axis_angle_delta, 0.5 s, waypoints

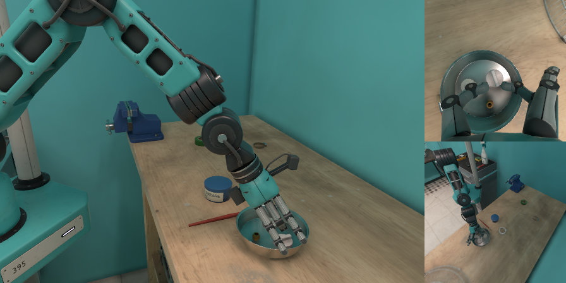R 583 240 61, 52 18 -83, 47 -87 11, 17, tips 0 -17 108, 19 81 113, 0 15 109, -19 81 113. Camera 654 -275 432, -37 85 -37, 91 41 3

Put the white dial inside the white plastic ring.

position: 1.1 0.2 -2.3; rotation: 0.80 0.50 -0.32 1.6; thumb: 0.0 0.0 0.0; index: 0.0 0.2 -0.2; middle: 0.0 0.0 0.0; ring: 0.0 0.2 -0.2
